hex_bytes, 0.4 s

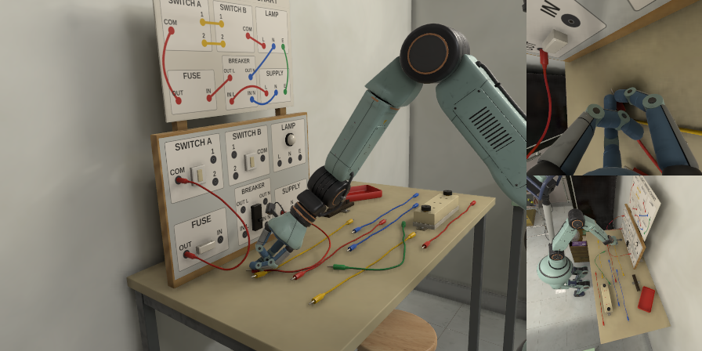R -43 409 890, -71 70 -7, 70 71 7, 14, tips 0 29 102, 9 3 143, -1 -6 141. Base. Camera 425, -1 21 98, 100 6 0

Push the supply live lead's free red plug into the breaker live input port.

80975A76E800800800EDB800800800800800800800800800800800800
